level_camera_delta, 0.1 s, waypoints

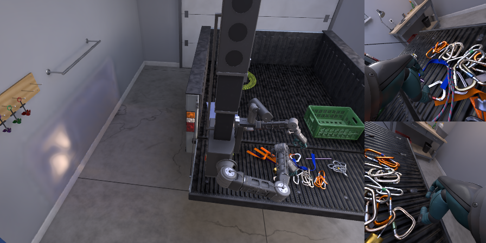R 765 1382 1047, 0 100 0, 64 0 -77, 17, tips 17 23 107, 18 67 108, 6 43 74, -10 40 66. L 938 1377 1309, -1 100 1, -81 -2 59, 18, tips 16 -23 106, 17 -70 108, 6 -43 74, -10 -40 66. Base. Camera 1517, -1 64 77, 100 1 0

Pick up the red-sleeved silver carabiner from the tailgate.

R500540510500523500497t500502499i500498499m500500500r500500500 L540550490500510499495t500499500i500500499m501500500r500500498 B500500500
